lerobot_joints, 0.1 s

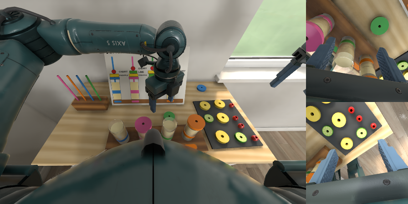R joints 111 84 -82 112 -76 116 -123, 337 -413 270, 0 0 -100, -43 -90 0, 72. L joints 102 10 -89 105 -78 90 -48, 345 -34 181, -1 1 -100, 60 -80 -1, 74. Torso joints 428. Base. Head 0 50. Camera 106 0 472, 64 0 -77, 0 -100 0
{"right_j1.pos": 110.6, "right_j2.pos": 84.0, "right_j3.pos": -81.7, "right_j4.pos": 112.0, "right_j5.pos": -76.4, "right_j6.pos": 115.8, "right_j7.pos": -123.5, "right_grip.pos": 65, "left_j1.pos": 101.8, "left_j2.pos": 10.3, "left_j3.pos": -89.3, "left_j4.pos": 105.1, "left_j5.pos": -77.6, "left_j6.pos": 90.3, "left_j7.pos": -48.0, "left_grip.pos": 68, "t1.pos": 428.0, "forward.pos": 0.0, "left.pos": 0.0, "turn_left.pos": 0.0, "pan.pos": 0.1, "tilt.pos": 49.9}

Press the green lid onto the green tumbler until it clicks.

{"right_j1.pos": 110.6, "right_j2.pos": 84.0, "right_j3.pos": -81.7, "right_j4.pos": 112.0, "right_j5.pos": -76.4, "right_j6.pos": 115.8, "right_j7.pos": -123.5, "right_grip.pos": 65, "left_j1.pos": 98.6, "left_j2.pos": 4.7, "left_j3.pos": -92.9, "left_j4.pos": 95.4, "left_j5.pos": -81.6, "left_j6.pos": 87.4, "left_j7.pos": -45.5, "left_grip.pos": 68, "t1.pos": 428.0, "forward.pos": -0.1, "left.pos": 0.0, "turn_left.pos": 0.0, "pan.pos": 0.1, "tilt.pos": 49.9}
